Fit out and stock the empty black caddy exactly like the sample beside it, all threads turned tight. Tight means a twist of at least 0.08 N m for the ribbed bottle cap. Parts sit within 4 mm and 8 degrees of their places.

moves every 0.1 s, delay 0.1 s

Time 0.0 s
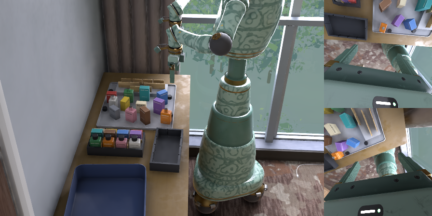C534 R516764781501600500523500597110e544703847 L511758696499600501523499597110e555689640

hold
B499502503
B497508510
L501500499 B493516519
R501499497 B490523528
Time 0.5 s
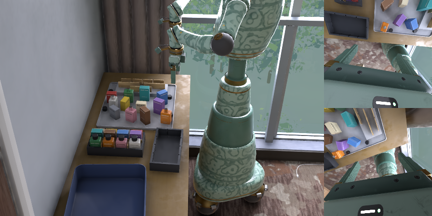C534 R515764776501600499520500598110e542703841 L513758691500600500520500598110e559689635

B487528534
B486530537
B486531538
B487529536
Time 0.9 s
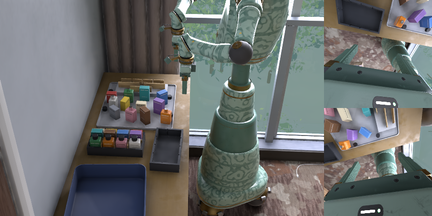C534 R518764754501600500510500599110e538703826 L524758669499600501510499599110e572688621

B489525530
B492518522
B496511513
B499504506
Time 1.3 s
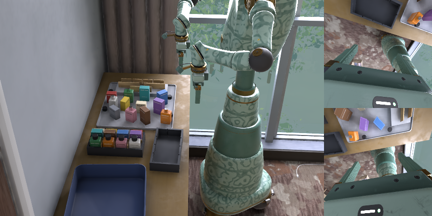C534 R522764736501600501502499600110e535702807 L535758652499600501502499600110e590688607

B501503509
B503506520
B504511533
B505515544
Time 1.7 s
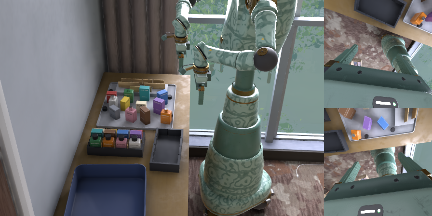C534 R521764732501600500498500600110e533702804 L538758649499600500497500600110e593689605

B506518554
B507521561
R500500501 B508523567
B509525573
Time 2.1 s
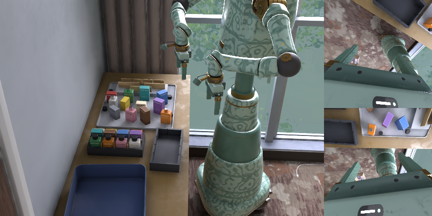C534 R521764708501600500480500598110e521703783 L552758629499600500480499598110e612688597

B508525575
B508526576
B508525574
B508524570
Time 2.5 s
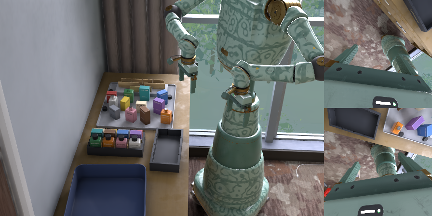C534 R529764674501600501456500590110e509703743 L579758605499600500456499590110e649688589

B507522565
B507520559
B506517550
B505514540
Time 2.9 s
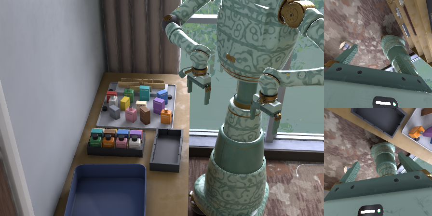C534 R538764653501600501442500581110e507703721 L599758594499600500441499581110e668688590

B503510529
B502505517
hold
hold
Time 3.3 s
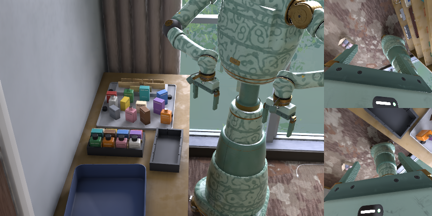C534 R544764645501600501436500576110e508703707 L609758590499600500435499576110e681688592

hold
hold
hold
R501501500 L501501500
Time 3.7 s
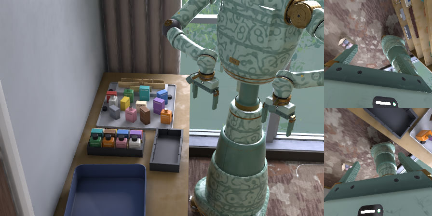C534 R544764645501600501436500577110e508703707 L609758590499600500436499576110e680688592

R500505501e497500498 L500505501e499502498
R499512501e495503496 L499512501e498507496
R499520500e495508495 L499519500e498513496
R500525499e497513496 L500525499e498517497
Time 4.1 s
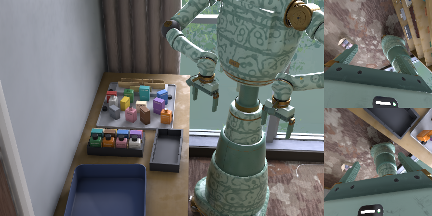C534 R543770645501600501436500577110e506704706 L609764591499600500436499576110e680692591

R501524500e498515496 L501524499e499518498
R501521501e497514497 L501521500e499517498
R500521501e497515497 L500521501e499518498
R500520500e497515497 L499520501e499518498
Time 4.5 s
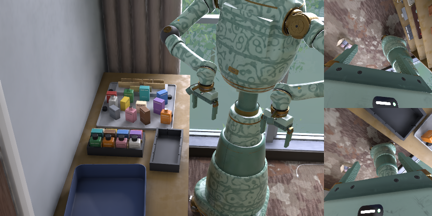C534 R544779645501600501436500577110e506709705 L609773590499600500436499576110e679698590

R500519500e497514496 L500519501e499517498
R501519500e496513496 L501519500e499516498
R500516500e495510495 L500516500e500515497
R500509501e495504496 L500508500e500509498
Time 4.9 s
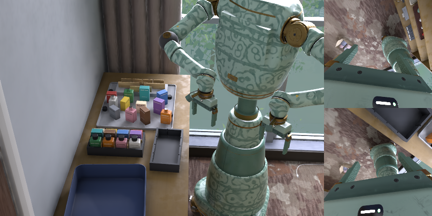C534 R544788645501600501436500577110e504716703 L609782590499600500436499576110e679706589

R500502501e497499497
hold
hold
hold
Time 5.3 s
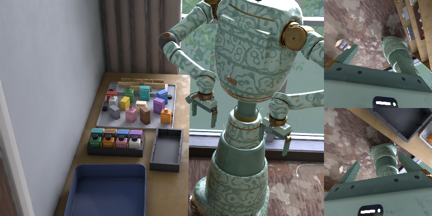C534 R544789645501600501436500577110e503716702 L609783590499600500436499576110e679708589

hold
R500500500
R500499500
Re498501500 Le500501499
Re497503499 L500499501e501502499
Re496503499 Le501503499
